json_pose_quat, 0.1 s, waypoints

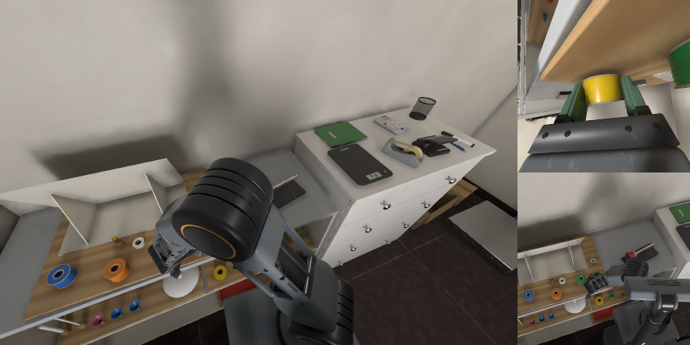R 381 223 37, 55 -38 -74, 57 82 1, 56. Base. Camera 18 143 658, 67 -21 -71, -30 -95 0
{"arm": {"position": [0.381, 0.223, 0.037], "rotation": [0.343, 0.278, 0.891, -0.104], "gripper": 0.056}, "base": [0.000, 0.000, 0.000]}

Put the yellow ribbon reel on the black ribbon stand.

{"arm": {"position": [0.386, 0.218, 0.047], "rotation": [0.343, 0.276, 0.892, -0.104], "gripper": 0.051}}
